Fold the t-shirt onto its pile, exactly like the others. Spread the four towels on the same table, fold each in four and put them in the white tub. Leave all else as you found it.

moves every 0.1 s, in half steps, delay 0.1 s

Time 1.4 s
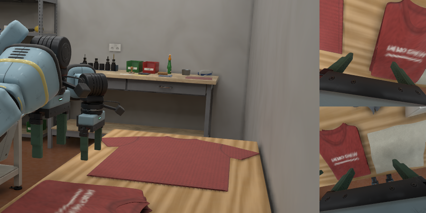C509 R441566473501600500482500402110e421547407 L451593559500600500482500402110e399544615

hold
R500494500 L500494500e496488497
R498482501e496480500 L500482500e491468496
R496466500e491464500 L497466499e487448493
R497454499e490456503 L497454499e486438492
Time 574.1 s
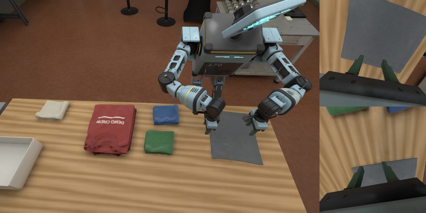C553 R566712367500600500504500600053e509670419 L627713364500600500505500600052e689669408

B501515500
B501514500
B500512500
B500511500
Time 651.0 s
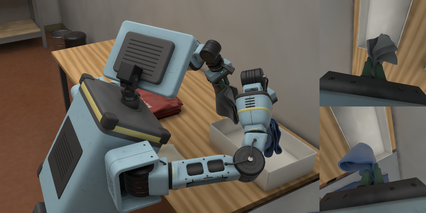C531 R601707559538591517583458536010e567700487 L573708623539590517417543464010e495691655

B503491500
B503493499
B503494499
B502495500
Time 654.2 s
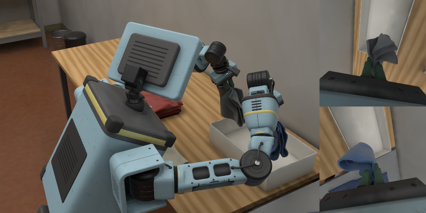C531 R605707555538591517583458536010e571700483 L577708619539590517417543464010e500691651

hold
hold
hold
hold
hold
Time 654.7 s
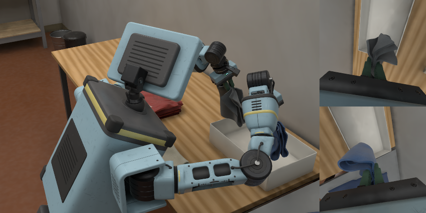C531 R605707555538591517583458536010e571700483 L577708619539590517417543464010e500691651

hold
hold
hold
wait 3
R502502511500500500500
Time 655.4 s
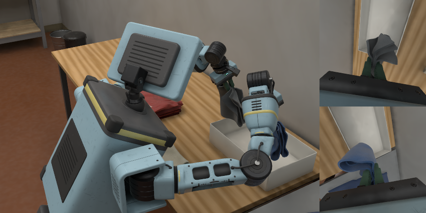C531 R605707555538591517583458536010e571700483 L577708619539590517417543464010e500691651

R506504523e498488514
R509506534500498498500e496478512
R510506538502496498500e496478513
R513510543502496498500e495480519
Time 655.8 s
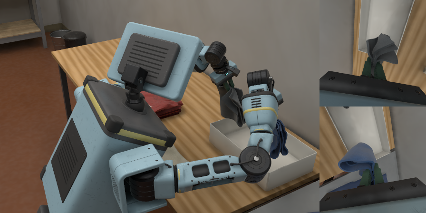C531 R606708559539590517582457537010e571697485 L577708619539590517417543464010e499691651

R515514545502496498500e495488530
R517512543503496496500
R518516541503496496500
R518518537502496498500
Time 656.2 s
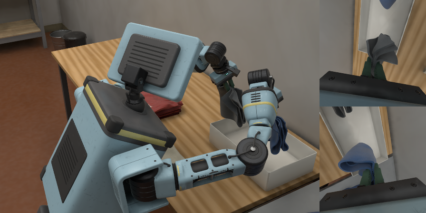C531 R610710569540589520580455539010e570695491 L577708619539591517417542464010e500691650

R521520534500496498500
R523520530501498496500
R526522529503498494500
R528524529503498494500
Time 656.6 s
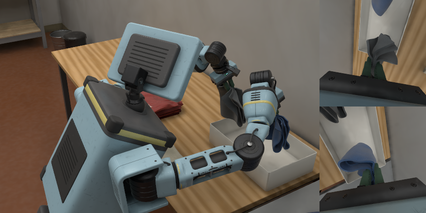C531 R615714577541589521579454541010e568696498 L577708619539590517417543464010e500691650

R530526529503500494500
R528530529503500494500
R528532527503500494500
R527534523503500494500
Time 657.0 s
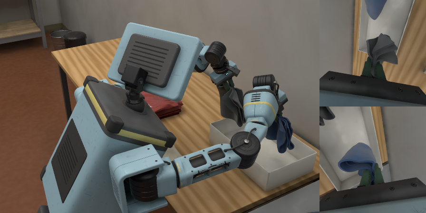C531 R621721583544587523577450541010e567699504 L577708619539590517417543464010e500691650

R523534520503500494500
R517536517503500494500
R514538514
R511542510503500496500
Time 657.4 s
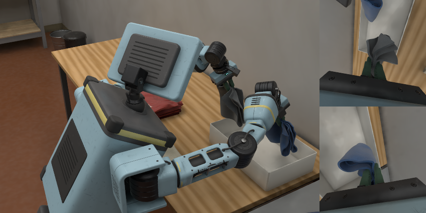C531 R626728588547585525575447540010e565702508 L577708619539590517417543464010e500691650

R509546508
R507546505503500496500
R501546504
R495544495
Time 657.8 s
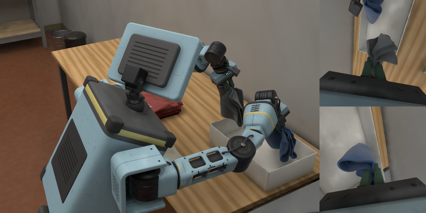C531 R628738590548584526574445539010e565708509 L577708619539590517417543464010e500691650

R486540486500498500500
R481536479498500502500
R478534476497500504500
R478530476
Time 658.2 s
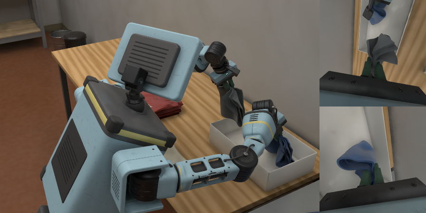C531 R626748587548584525574445539010e566714504 L577708619539590517417543464010e500691651

R480524476497500504500
R483518481
R488512488
R493506491500500502500
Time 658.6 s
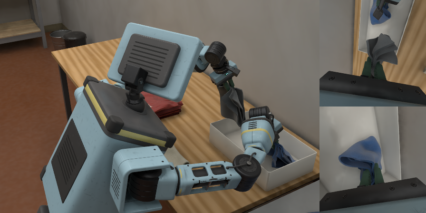C531 R621753582546585524575448540010e568718498 L577708619539590517417543464010e500691651

hold
R500500500
hold
hold
hold
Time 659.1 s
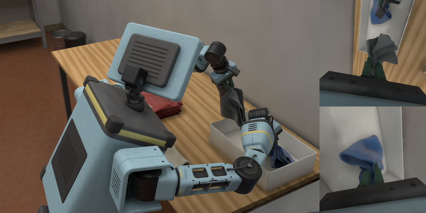C531 R620754581545586524576449540010e568719497 L577708619539590517417543464010e500691651

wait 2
R500502500497498504500
R498506498495498507500
R498510498494500509500
R499512496492500513500
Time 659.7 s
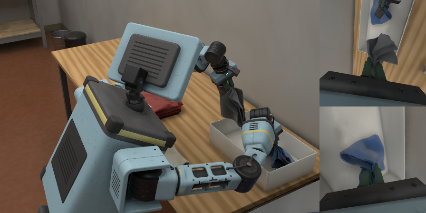C531 R620755581542588523577452542010e568718498 L577708619539590517417543464010e500691650

R499512494491500517500
R497514493491500517500
R497516491489500516500
R497516491489500516500
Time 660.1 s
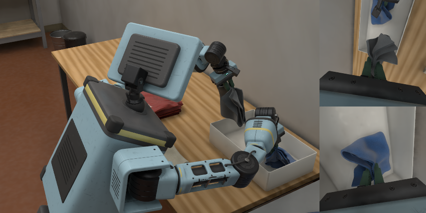C531 R620758580532593517582464544010e566717502 L577708619539590517417543464010e500691650

R498516489491500517500
R498516489492500515500
R497512491494500511500
R497508495497500508500
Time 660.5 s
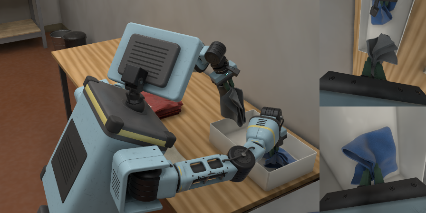C531 R620762578521597511586476546010e565716508 L577708619539590517417543464010e500691650

R498504498497500506500
R498502498
hold
hold
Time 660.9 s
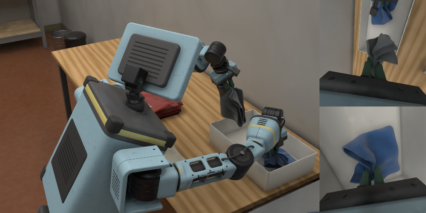C531 R619762577518598509586479546010e564716510 L577708619539590517417543464010e500691650

hold
R500500500
hold
hold
hold
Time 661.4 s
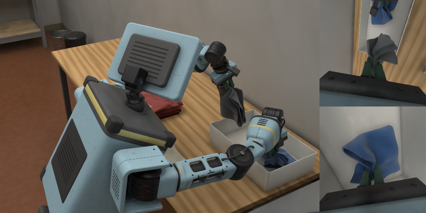C531 R619762577518598509586479546010e564716510 L577708619539590517417543464010e500691651

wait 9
R496498499502498498500
R492498499503496494500
R490496496505496493500
R486496498506494491500
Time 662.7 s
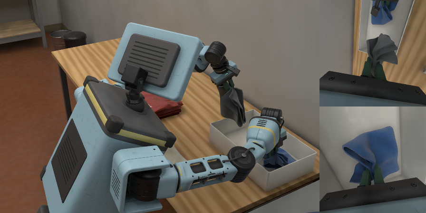C531 R619762577521597511585477547010e565717507 L577708619539590517417543464010e500691651

R484494497508492489500
R482494499508492487500e510510453
R482494499508492487500
R482494501508490487500
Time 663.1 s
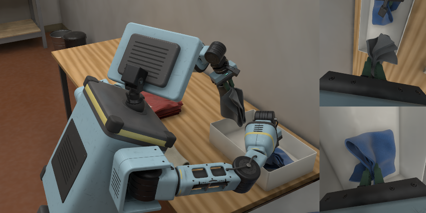C531 R615761577528594518580467550010e567720497 L577708619539590517417543464010e500691651

R480496501508490489500
R477496502508492489500
R479496503508492489500
R481496503508492491500
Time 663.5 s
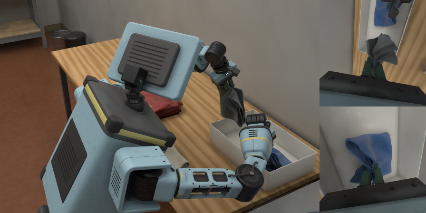C531 R611760577535590525574457552010e568722490 L577708619539590517417543464010e499691651

R484496501505494493500
R489498502503496494500
R494500501503496496500
hold
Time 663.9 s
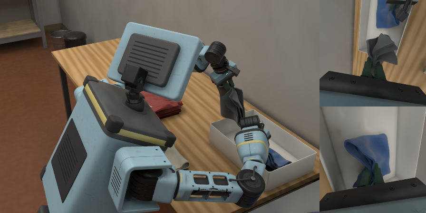C531 R607759577539587530569451553010e569724486 L577708619539590517417543464010e500691651

hold
hold
hold
hold
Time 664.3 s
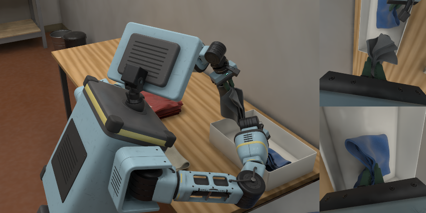C531 R607759577539587531568450554010e569724486 L577708619539590517417543464010e500691651

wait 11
R504504503500502500500
R505508505498502502500
R503508505498502502500
R503508505
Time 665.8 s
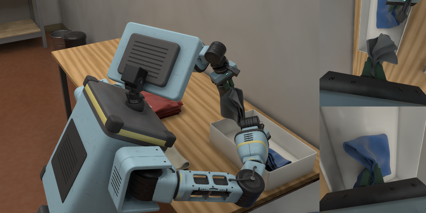C531 R607760578538587530569451553010e568724487 L577708619539590517417543464010e500691651

R506510503498502502500
R506510503498502502500
R505508505498502502500
R503508505498504502500
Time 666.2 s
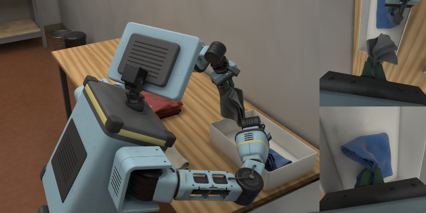C531 R608762579538588528571453553010e568725489 L577708619539590517417543464010e500691651

R506508503
R506510503500502502500
R506510503499504504500
R505508505
